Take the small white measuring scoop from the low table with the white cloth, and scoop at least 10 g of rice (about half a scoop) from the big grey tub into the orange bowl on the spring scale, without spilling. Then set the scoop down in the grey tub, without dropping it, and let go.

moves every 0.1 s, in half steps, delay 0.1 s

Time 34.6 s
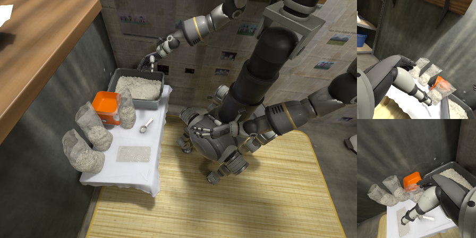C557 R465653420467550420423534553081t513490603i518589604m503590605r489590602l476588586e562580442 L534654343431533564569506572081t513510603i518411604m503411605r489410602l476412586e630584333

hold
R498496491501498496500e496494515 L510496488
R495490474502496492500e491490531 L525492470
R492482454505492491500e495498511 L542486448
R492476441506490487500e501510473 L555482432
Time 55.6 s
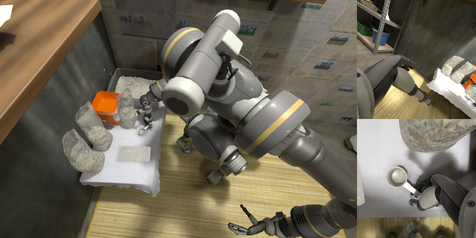C557 R466753394545561435451578540014t513526604i521552606m506553605r492534550l482533546e518660431 L576709257431533564569506572081t513510603i518411604m503411605r489410602l476412586e638625262

R486478521i499503499r500500503l500500501
R489480518r500500503l501499503
R493490510
Rl500500501
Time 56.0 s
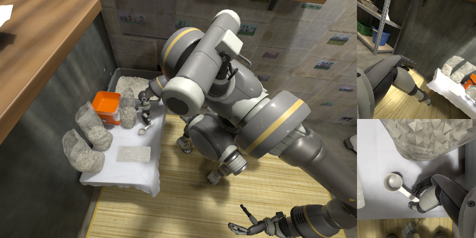C557 R463749398544562435451577540022t513522604i520557605m506556605r492534555l482533549e518658434 L576709257431533564569506572081t513510603i518411604m503411605r489410602l476412586e638625262

hold
hold
hold
Rl501499501
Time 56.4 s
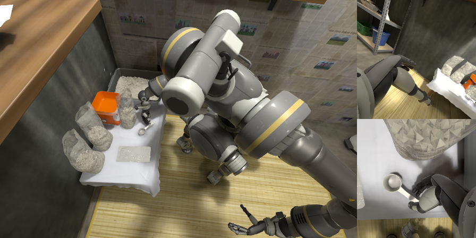C557 R463749398544562435451577540022t513522604i520557605m506556605r492534555l482533549e518658434 L576709257431533564569506572081t513510603i518411604m503411605r489410602l476412586e638625262

hold
hold
hold
hold
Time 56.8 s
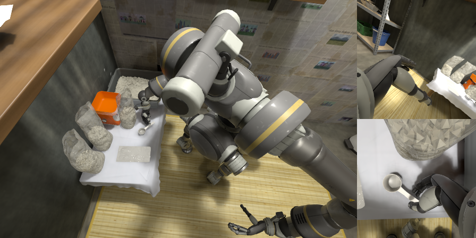C557 R463749398544562435451577540022t513522604i520557605m506556605r492534556l483532550e518658434 L576709257431533564569506572081t513510603i518411604m503411605r489410602l476412586e638625262

hold
hold
hold
hold
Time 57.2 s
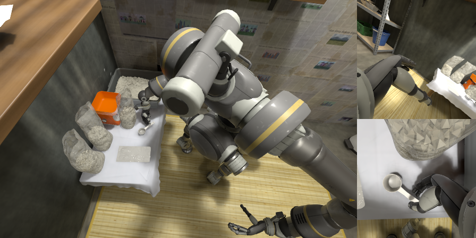C557 R463749398544562435451577540022t513522604i520557605m506556605r492534556l483532550e518658434 L576709257431533564569506572081t513510603i518411604m503411605r489410602l476412586e638625262

hold
R501506504502504499500
R502512507503508497500
R504514499502508499500
